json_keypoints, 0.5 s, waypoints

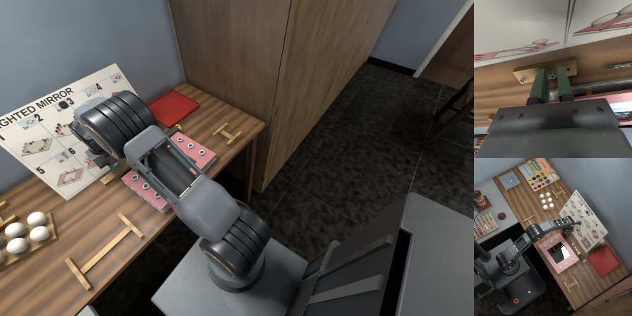R 603 -8 818, -1 1 -100, -8 -100 -1, 18. Base. Head -55 53. Camera -17 106 1454, 35 -50 -80, -82 -57 0
{"arm": {"points": [604.1, -8.9, 937.9, 604.9, 10.7, 818.0, 601.8, -26.9, 817.8]}, "base": [0.0, 0.0, 0.000], "head": [-0.958, 0.921]}

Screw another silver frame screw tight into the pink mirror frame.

{"arm": {"points": [604.0, -8.8, 932.3, 604.1, 2.0, 812.4, 602.5, -18.0, 812.3]}, "head": [-0.957, 0.921]}
